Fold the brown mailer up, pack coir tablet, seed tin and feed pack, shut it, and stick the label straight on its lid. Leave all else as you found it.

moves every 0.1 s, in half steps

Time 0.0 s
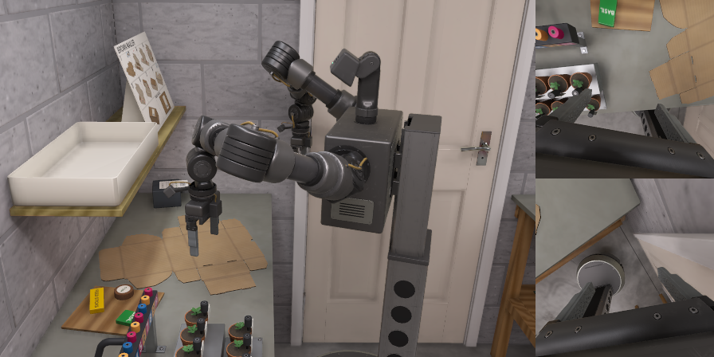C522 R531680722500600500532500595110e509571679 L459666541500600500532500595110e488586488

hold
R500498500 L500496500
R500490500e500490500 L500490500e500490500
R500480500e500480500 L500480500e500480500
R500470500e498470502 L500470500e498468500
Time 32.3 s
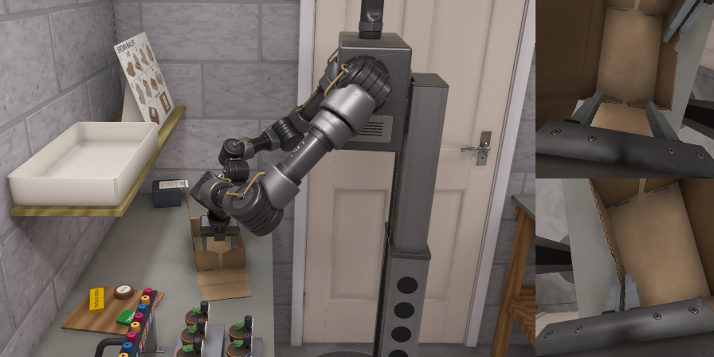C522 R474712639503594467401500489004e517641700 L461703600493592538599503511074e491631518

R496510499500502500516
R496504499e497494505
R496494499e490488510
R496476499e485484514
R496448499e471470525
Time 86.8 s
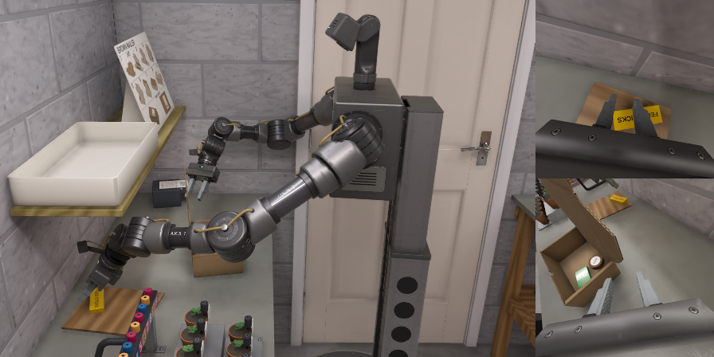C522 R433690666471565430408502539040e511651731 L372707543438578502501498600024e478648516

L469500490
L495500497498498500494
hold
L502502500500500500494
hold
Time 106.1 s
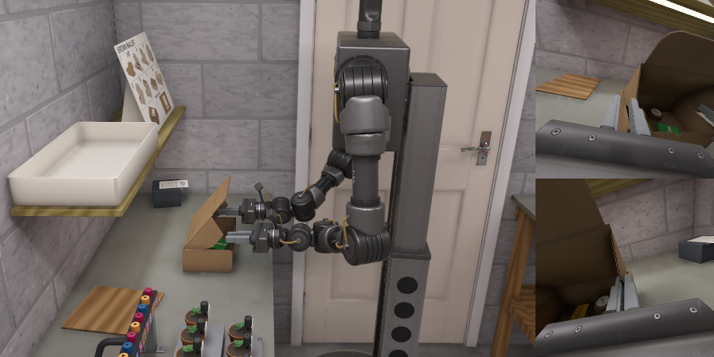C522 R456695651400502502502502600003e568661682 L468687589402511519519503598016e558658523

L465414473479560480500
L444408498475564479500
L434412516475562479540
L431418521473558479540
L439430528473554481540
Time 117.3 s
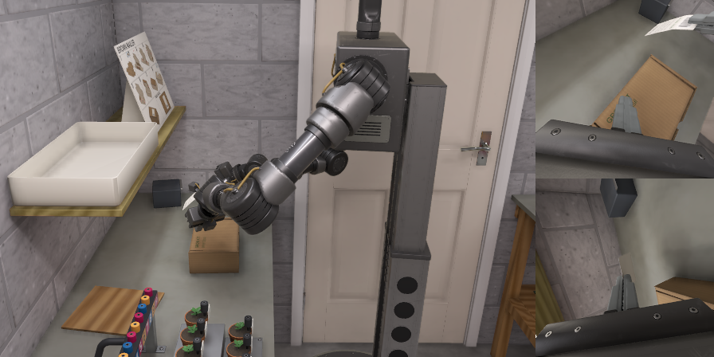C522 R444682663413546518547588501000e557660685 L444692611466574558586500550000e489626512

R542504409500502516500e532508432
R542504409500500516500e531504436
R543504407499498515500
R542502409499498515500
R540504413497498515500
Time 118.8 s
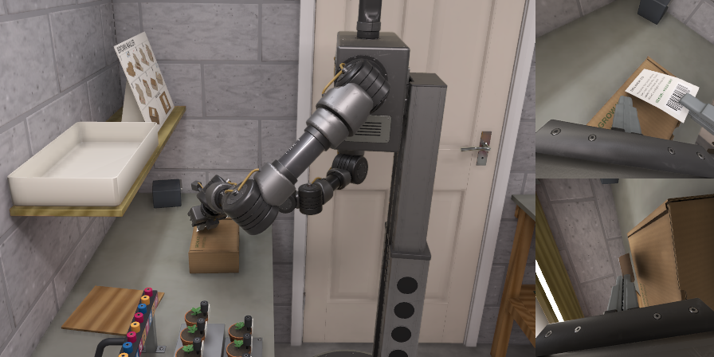C522 R463690631406531513531595501000e571661666 L445693616465574557585500552000e489629517

R513542501 L509506541500496500500
R512538499 L507510540
R510532500 L505526552
R508526500 L501540559e500518564
R502516502 L501540543e502514549
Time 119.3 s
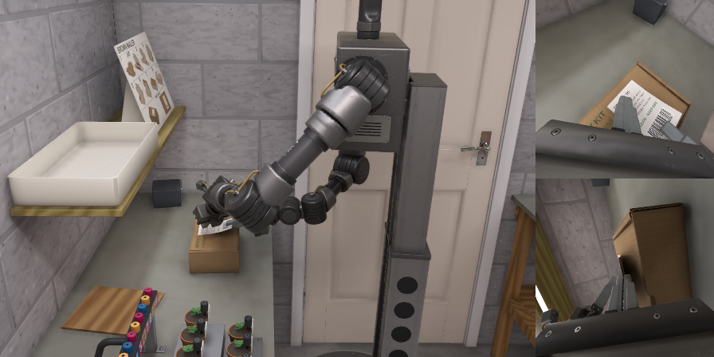C522 R466698631406531513531595501000e572661665 L447697627465574557585499553000e489633529

R500506502 L500530516e505510521
L500518500e505508505
L501514496e502504502
hold
hold
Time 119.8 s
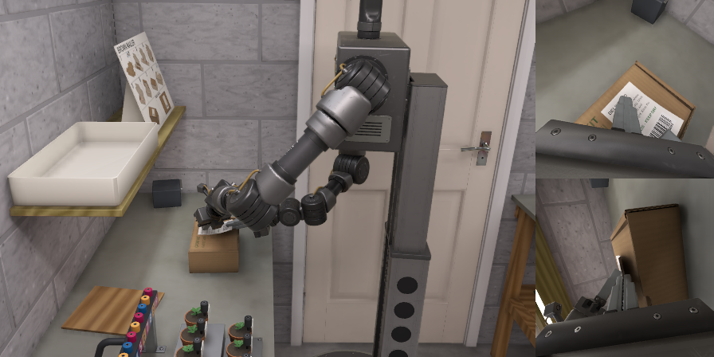C522 R466700632406530514531595501000e571661665 L447701632464573558584500553000e490635532

R502496498500498500513
R502492498
R507488496
R520484496 L501510496
R538476496 L507502496
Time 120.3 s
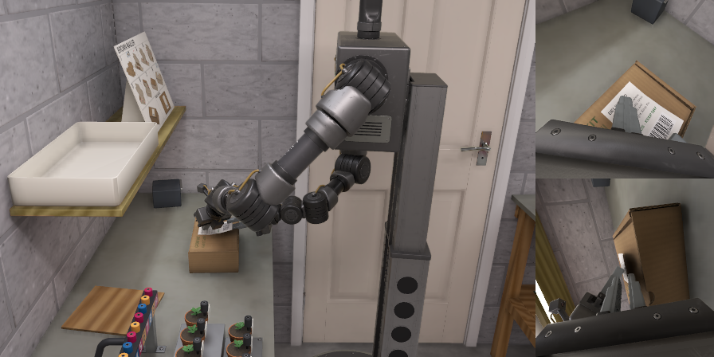C522 R468697631406530513531595501013e573661666 L447701632464573558584500554000e490635532

R553470499500500500527 L516494497
R550468534e544500544 L539494500
R541472573e537500578 L556498502
R534476597e537496594 L546512502
R529476594e534490589 L521516504
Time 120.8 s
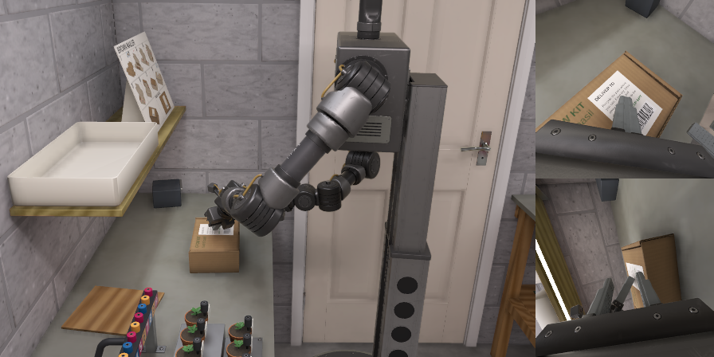C522 R479690643406531513531595501040e585660679 L456701632464574557584500554000e493637529

R515468579 L511502502
R502462555 L518492500
R498472529 L537494500500500500500
L553500501
L545512500
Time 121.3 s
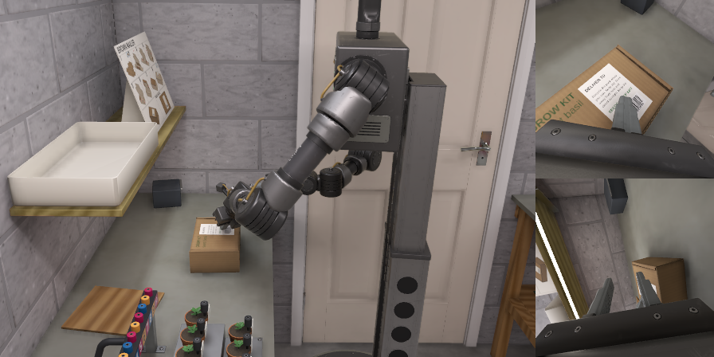C522 R481684656406531513531595501040e588658691 L463701632464574557584500554000e496639528

L520512500
L504492501
L503474495500500498540e490490490
R498500500 L501462465504494499540e497484458
L505462431508488498540e514484425
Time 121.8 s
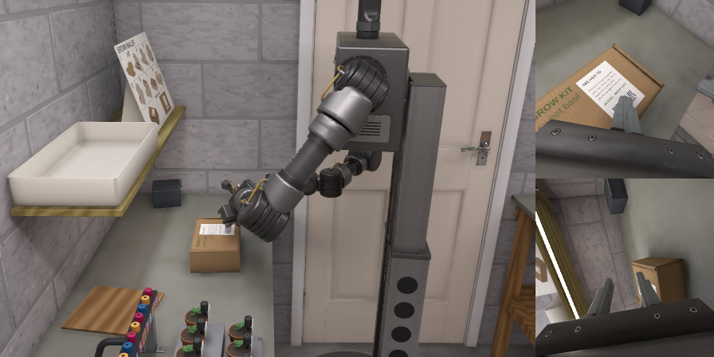C522 R481684656406531513531595501040e588658691 L466697630463574557583499555005e497638524

L511466412508484500540e529486410
L511464408509482502540
L509466410507482503500
L507466410505480503500
L509466412503480505500
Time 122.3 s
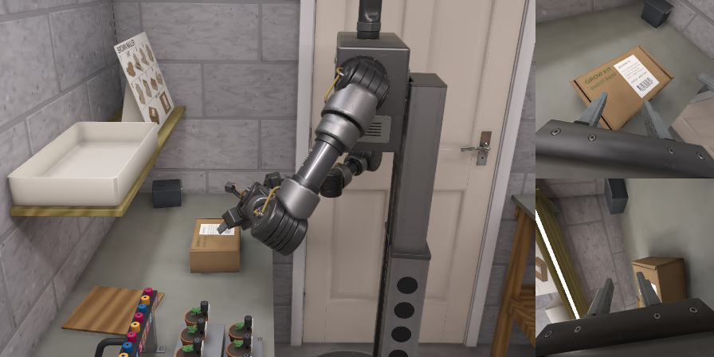C522 R481684656406530513531595501040e588659691 L469688606453570555574496568060e506634501

L509466410501480506500
L509464408500478508500e551478436
L508468414499478506500
L506480445499486504500
hold
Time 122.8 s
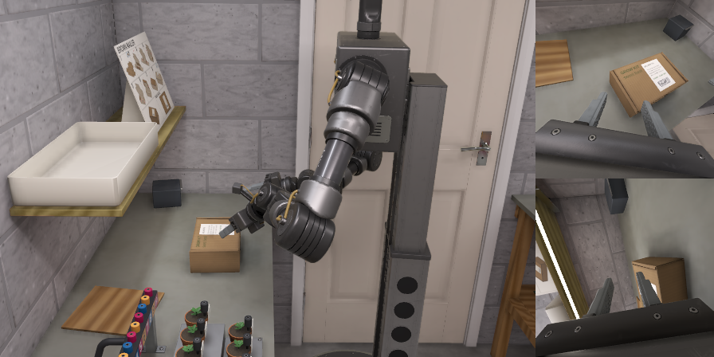C522 R481683655406530513531595502040e588658691 L471680585442567546561499579060e518629485

L498500500
hold
hold
hold
hold
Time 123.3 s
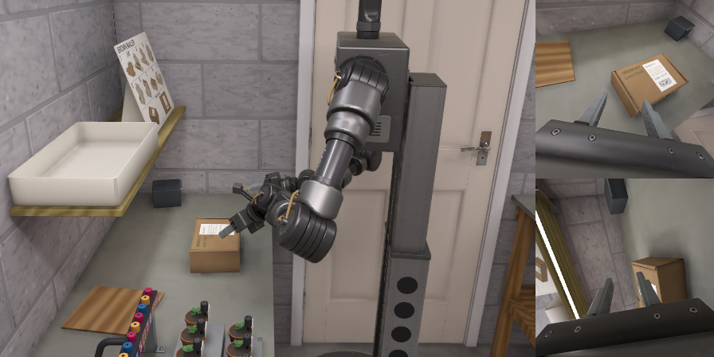C522 R481684656406530513531595501040e588658691 L471680585441567545561500579060e519629485

hold
hold
L500500500
hold
hold
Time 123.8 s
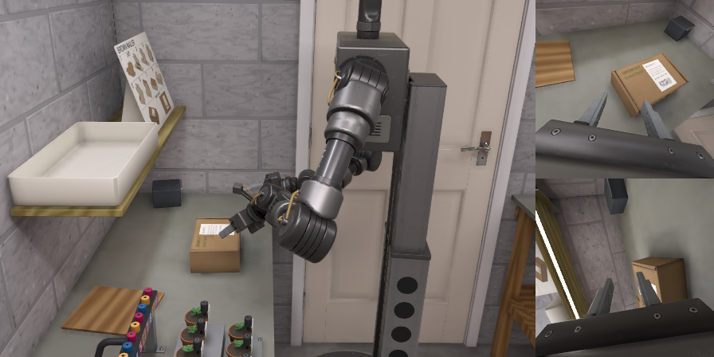C522 R481684656406530513531595501040e588658691 L471680585441567545561500579060e519629485

hold
hold
hold
hold
hold
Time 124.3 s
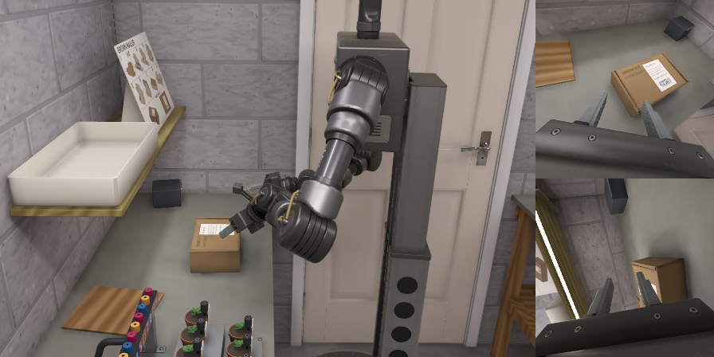C522 R481684656406530513531595501040e588658691 L471680585441567545561500579060e519629485

done
